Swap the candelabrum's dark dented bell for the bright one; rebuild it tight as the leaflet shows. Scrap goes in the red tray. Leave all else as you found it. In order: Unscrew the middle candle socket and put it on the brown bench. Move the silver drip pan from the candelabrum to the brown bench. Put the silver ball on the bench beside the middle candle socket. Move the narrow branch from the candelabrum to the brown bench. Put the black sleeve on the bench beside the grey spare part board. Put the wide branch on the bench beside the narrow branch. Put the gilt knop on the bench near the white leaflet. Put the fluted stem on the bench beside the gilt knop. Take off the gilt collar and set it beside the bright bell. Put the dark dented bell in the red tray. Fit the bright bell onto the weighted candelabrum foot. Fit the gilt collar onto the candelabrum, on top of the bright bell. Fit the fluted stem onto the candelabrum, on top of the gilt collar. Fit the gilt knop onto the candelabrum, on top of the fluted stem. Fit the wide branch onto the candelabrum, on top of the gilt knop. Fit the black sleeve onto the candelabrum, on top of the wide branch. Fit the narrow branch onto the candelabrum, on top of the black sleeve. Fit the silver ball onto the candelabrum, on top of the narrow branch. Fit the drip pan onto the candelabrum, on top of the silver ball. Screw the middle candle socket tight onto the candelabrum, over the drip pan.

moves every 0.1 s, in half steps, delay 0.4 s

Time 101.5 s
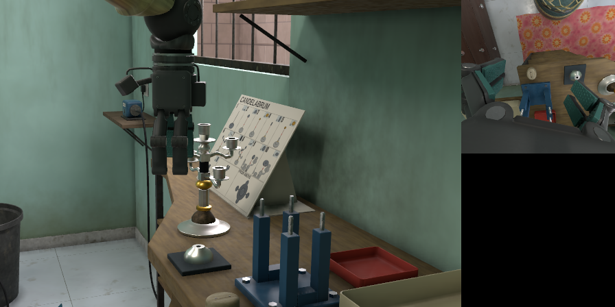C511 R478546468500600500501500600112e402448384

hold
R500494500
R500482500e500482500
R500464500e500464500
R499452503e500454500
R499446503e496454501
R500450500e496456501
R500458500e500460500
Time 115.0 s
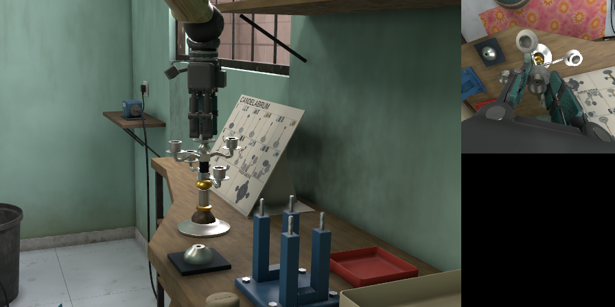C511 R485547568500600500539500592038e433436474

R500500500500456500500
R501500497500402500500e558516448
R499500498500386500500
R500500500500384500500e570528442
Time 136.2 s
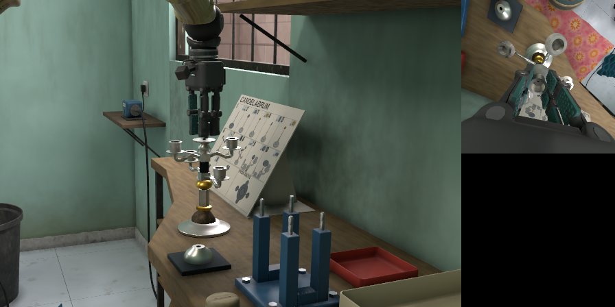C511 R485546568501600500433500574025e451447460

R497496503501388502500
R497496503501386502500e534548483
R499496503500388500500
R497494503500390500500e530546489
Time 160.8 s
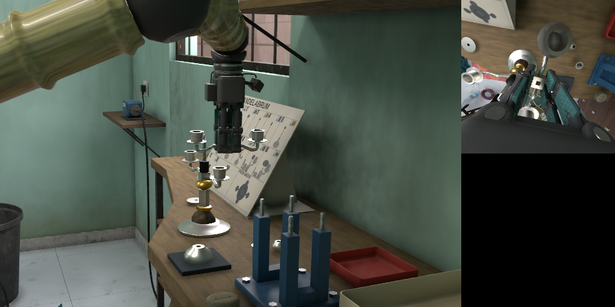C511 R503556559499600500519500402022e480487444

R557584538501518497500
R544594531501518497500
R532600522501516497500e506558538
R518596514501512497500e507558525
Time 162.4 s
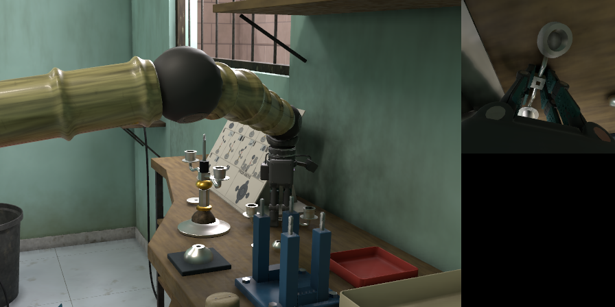C511 R530602576500600500488500401022e483515469

R500478500
R499456496
R489434483500502500500e501466468
R480424463500504500500
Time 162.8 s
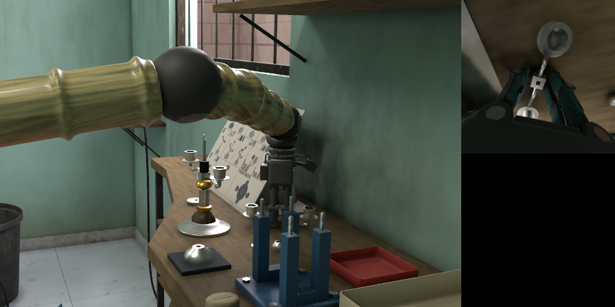C511 R530602576500600500488500401039e483515469

R473420444500504500500
R465424434500506500500
R461426429500508500500e497446413
R457430426499508503500
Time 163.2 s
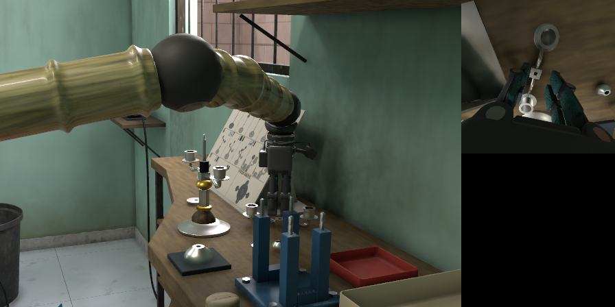C511 R529591573500600500487500401039e482510466

R455432427499508503500
R452432430499510503497
R447430434499510503497e484458423
R445428439499510503500e481460428
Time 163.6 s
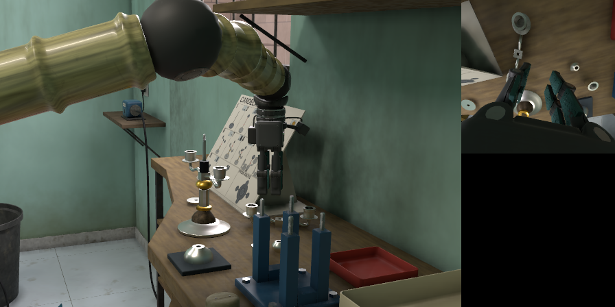C511 R521574557501600501482501402039e482495444

R439426452499510503500e477456440
R432424472498508501500e474454460
R430428507498508501500e479456495
R433438542499508503500e482458530
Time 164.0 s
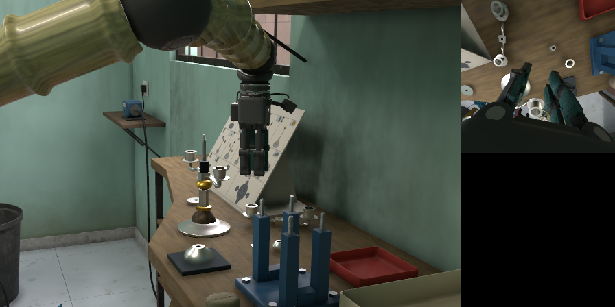C511 R510559542501600501475501403036e479485427

R442456573499508503500e488466564
R453474590498508501500e493478584
R463488600500506500500e495488594
R472500596500506500500e496496591
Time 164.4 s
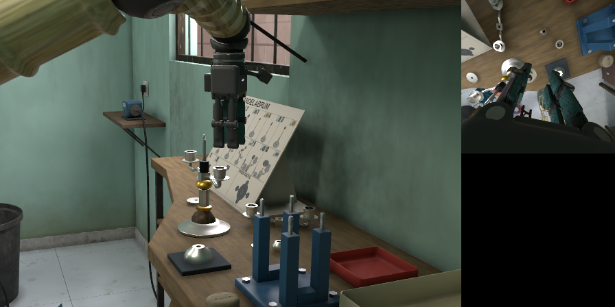C511 R496544542500600501469501405036e474475424

R480510572
R488516543
R496512517
R500504504
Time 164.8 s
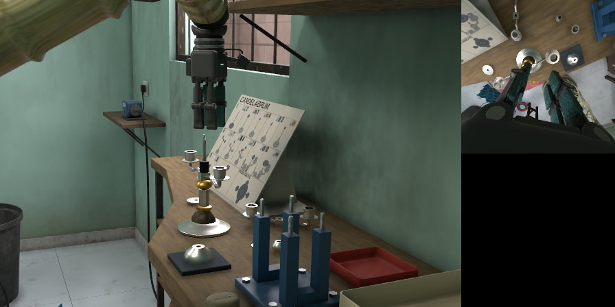C511 R487541562500600499464500407036e472472443

hold
hold
R498514501
R499534498
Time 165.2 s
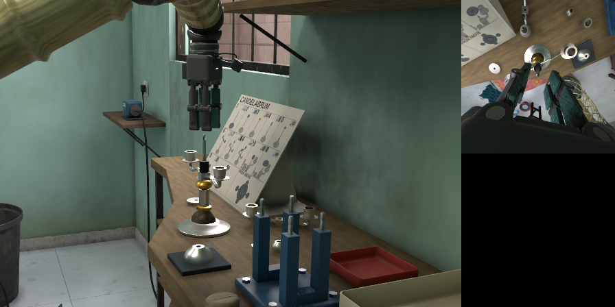C511 R486543568500600499463500407036e472472449

R499554498
R500564500e515530501
R498568501e516534503
R498566501e514530503
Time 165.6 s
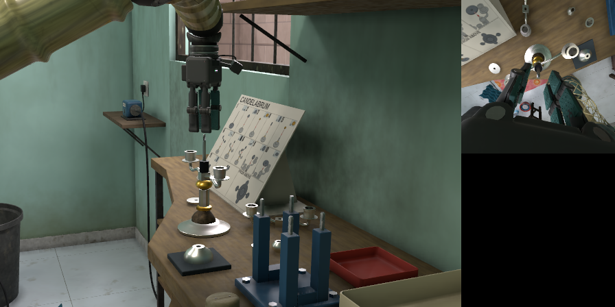C511 R485546568500600500464500407036e472473449

R498556501
R500540500
R499522498
hold
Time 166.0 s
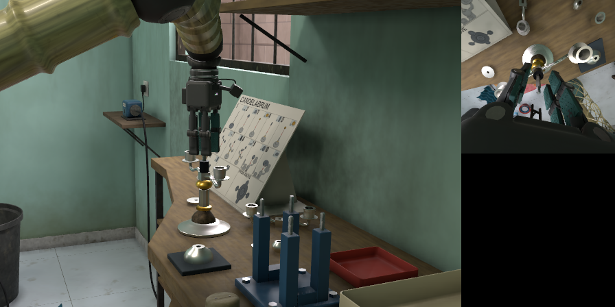C511 R485561568500600500464500407036e475480450

R498500501
R498500501500502500479
hold
R500498500
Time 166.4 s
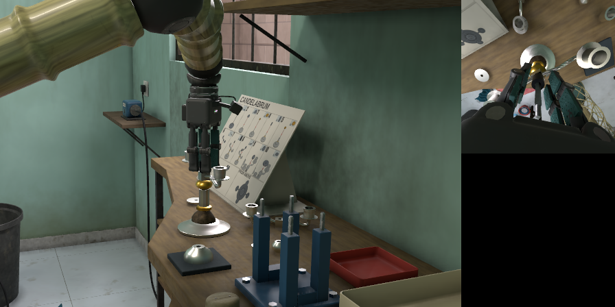C511 R485567568500600500464500407036e476482451

hold
R500496500
R500480500500500500495
R500460500
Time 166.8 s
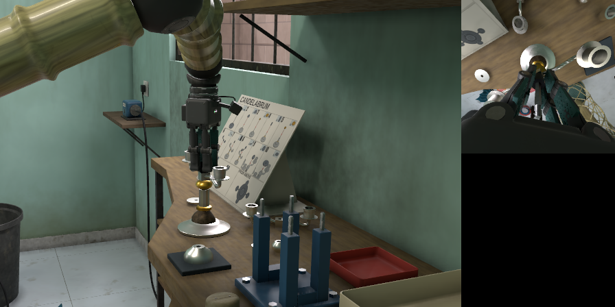C511 R485567568500600500463500407019e476482451

R498432501e490478491
R498414501e486472492
R500404500e483464494
R497408497e482464492
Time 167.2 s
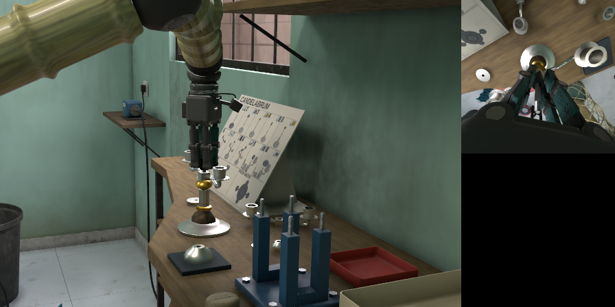C511 R485562568500600500463500407018e475479450

R488438479500506500500
R477474455500514500500
R467516435500522500500
R460548427501528502500
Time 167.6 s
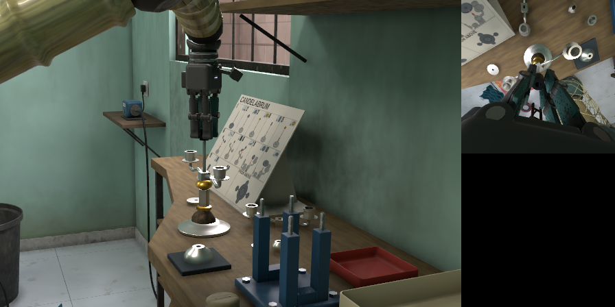C511 R485545568500600500463500407018e473474449

R462572433499532503500e503506441
R467584440499536503500e506512453
R473590450498538501500e507514467
R476590460500538500500e507514478
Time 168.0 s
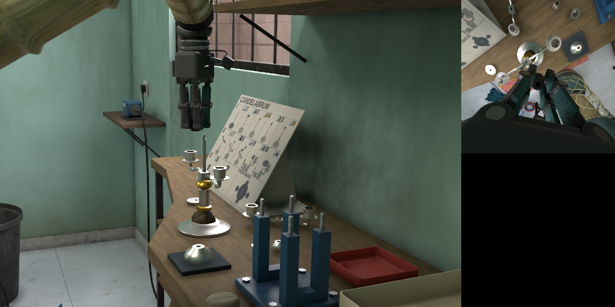C511 R479545555501600501449501414018e471468436

R481594467500538500500e508516488
R483598472500536500500e512522498
R488604479500534500500e516528509
R492604484500532500500e517530517
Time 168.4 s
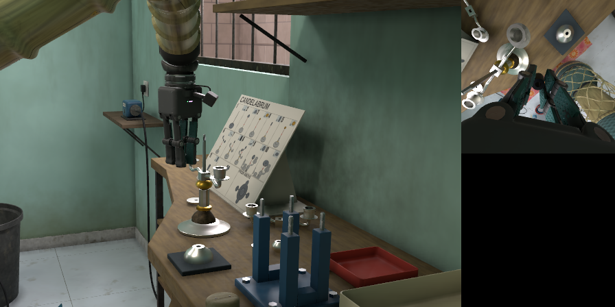C511 R473564544500600500427500431018e472471429

R492598490500526500500e517530522
R496586495502520499500e515530522
R497562499e511524517
R500540500e508518510
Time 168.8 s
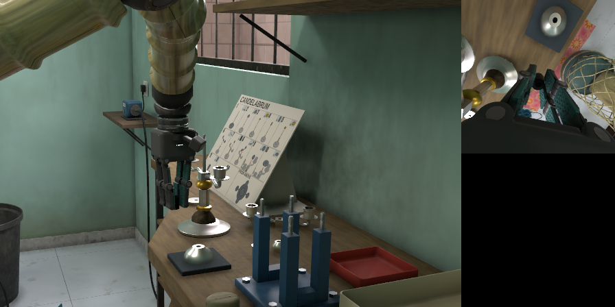C511 R470586539500600500412500452018e475477430

R500520500500500500500
hold
hold
R498498501500500500518
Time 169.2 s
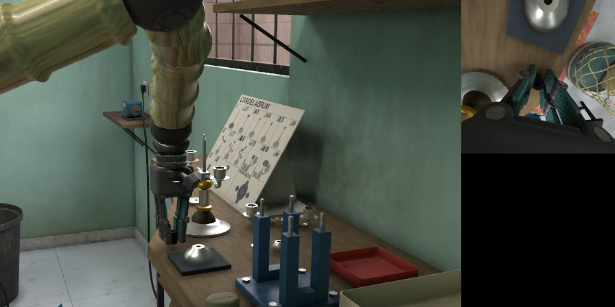C511 R470600538500600500408500460018e478482434

hold
hold
R500500500
R500496500
R500474500
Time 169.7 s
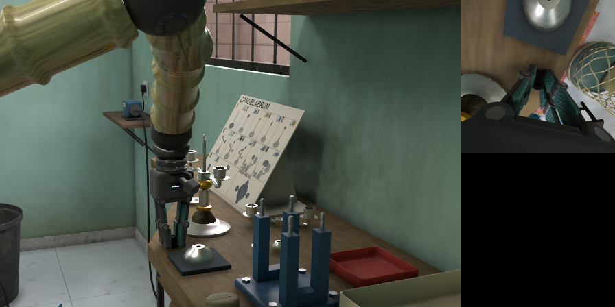C511 R470601538500600500408500461020e478483435

R500446500
R499418503e483464477
R497400508e479460478
R497394516e478458487
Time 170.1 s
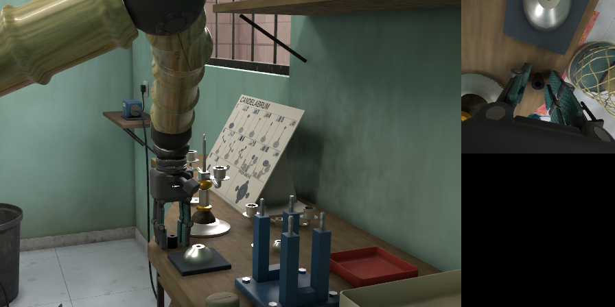C511 R470600538500600500408500461036e477481434

R498392524500500500503e477458496
R497396533500500500503e478460508
R497398542e478462521
R500404551e480468533
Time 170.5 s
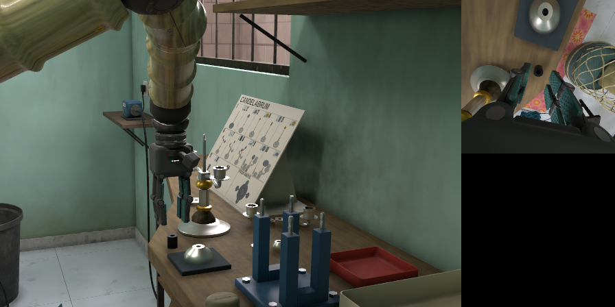C511 R470585539500600500408500460036e474475430

R507410559e482472543
R522418564e486480552
R536428568e491490557
R558448564e499504560
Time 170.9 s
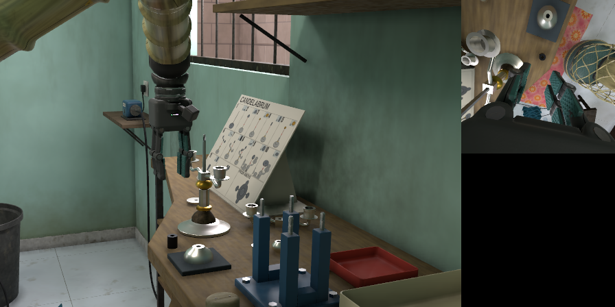C511 R469560547500600501408500460039e468464433

R572472556e507516557
R560500539e510520543
R537518520499500498500e509518524
R515518507
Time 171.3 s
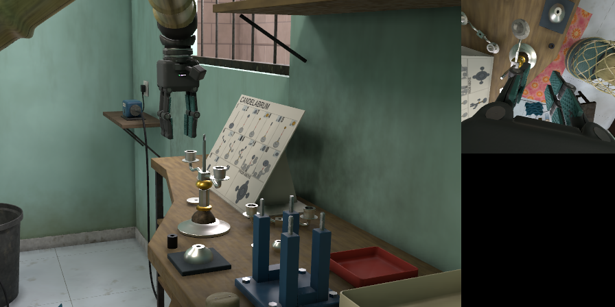C511 R473544559500600500408500460039e466461441

hold
hold
hold
R500520500
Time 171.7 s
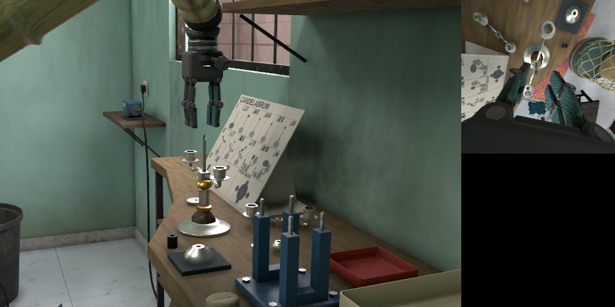C511 R485542568499600500408499460039e467465450

R500544500
R500564500
R499574498e518532504
R499578498
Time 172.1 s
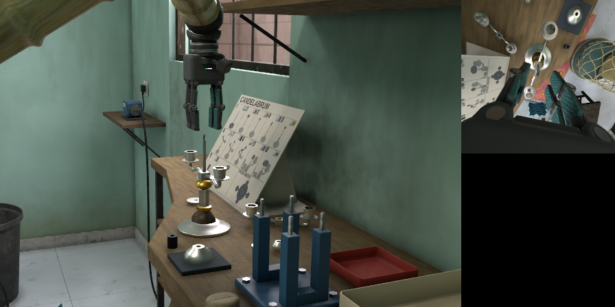C511 R485543568500600500408500460039e468465451

R500576500
R498566501
R498550501e512524504
R499528498
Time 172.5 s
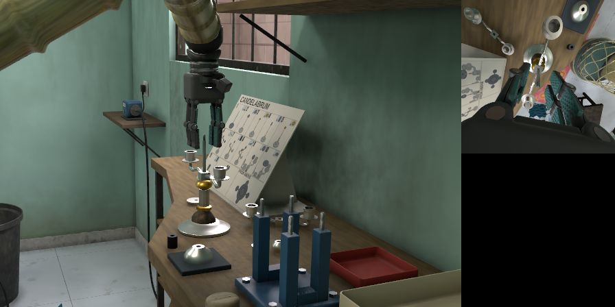C511 R485557568500600500408500460039e471472452

hold
hold
R499498503500500500477
hold
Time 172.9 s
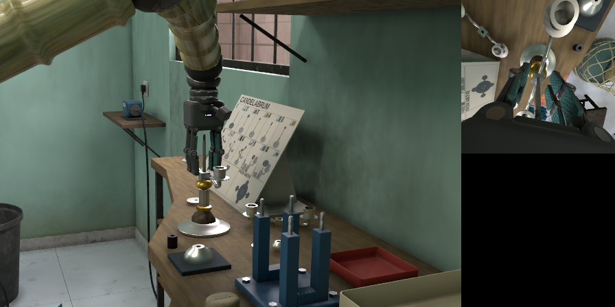C511 R485569568500600500408500460039e473475454

R500500500
hold
R498498501
R500486500500500500493
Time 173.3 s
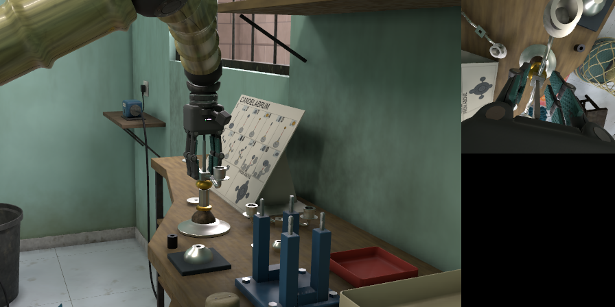C511 R485571568500600500408500460025e473476454

R500468500
R498444501500502500504
R498426501e487472488
R498416501500500500500e487472488
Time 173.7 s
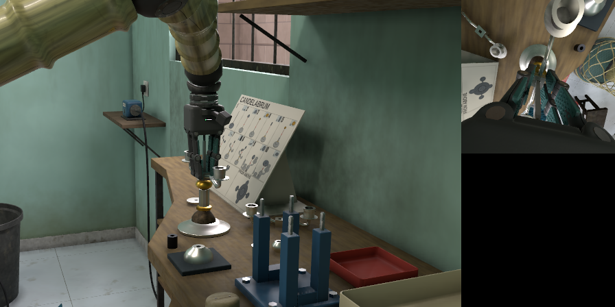C511 R485571568500600500408500460022e473476454

R500416500e483470489
R500416500e482468492
R499418496e483470489
R499428475500494500500e487474471
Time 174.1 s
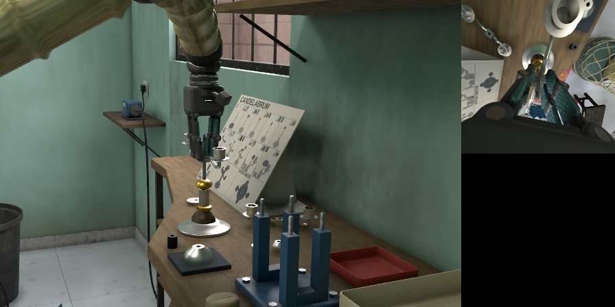C511 R485558568500600500408500461022e471472452

R500442449500486500500e492482445
R506472419500478500500e502496420
R515504403498472501500e509512405
R534538408498468501500e519532414
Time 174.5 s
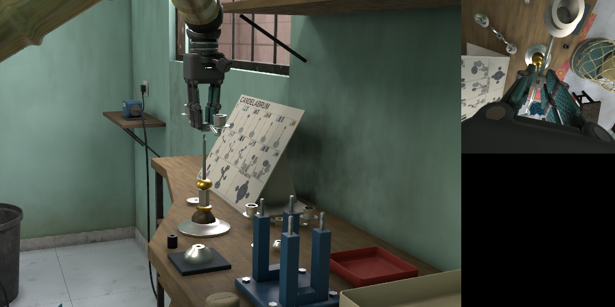C511 R485541567500600500408500460022e468465450

R552560427498466501500e527548434
R566576454498464501500
R573582477498462501500
R575582495500460500500
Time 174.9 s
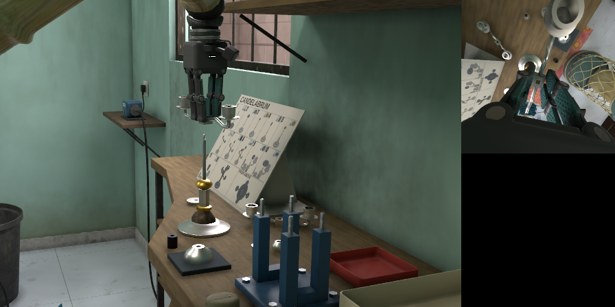C511 R488537549501600501417501445022e468464434

R578578509500460500500e531564520
R577578518499462498500e531566531
R577580522501462497500e529566536
R574580528501462497500e525562544
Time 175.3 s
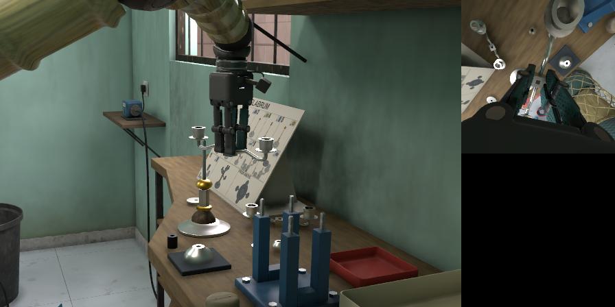C511 R504555541499600500438499421022e476478426

R573580530501464497500e522562554
R572584533501468497500e521568556
R568584532501470497500
R555582526501476497500
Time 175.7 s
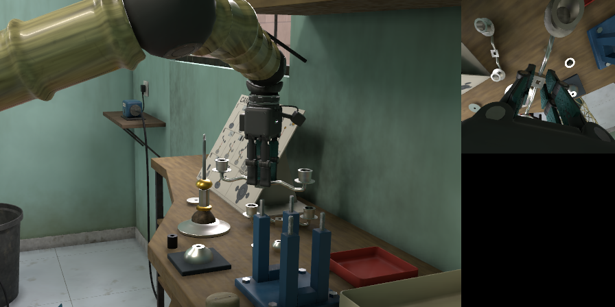C511 R521573545499600500463499407022e482493434

R537576520501482497500
R519560512e508544521
R505540507e505528509
R499518503
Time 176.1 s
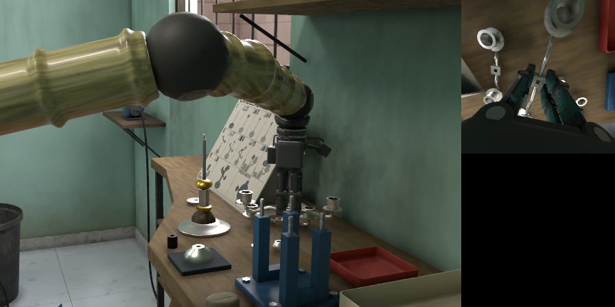C511 R534589551499600500483500402022e485504443

hold
hold
hold
R501500502500500500517
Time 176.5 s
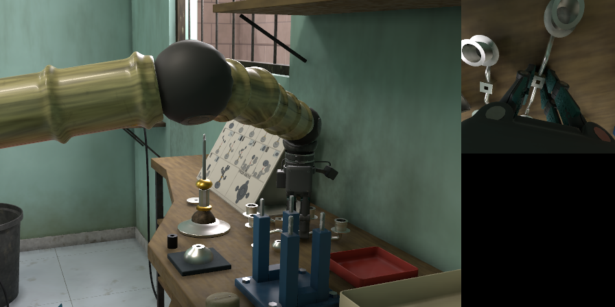C511 R538601553500600500488500401022e486513448

hold
R498500501
hold
R500496500
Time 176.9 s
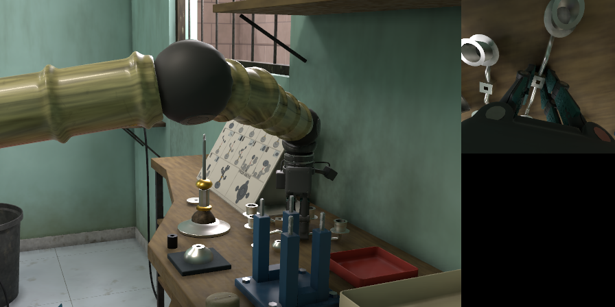C511 R538601553500600500488500401024e486513448

R500482500
R496464500
R480438497499496492500
R462422495498494484503e489438470
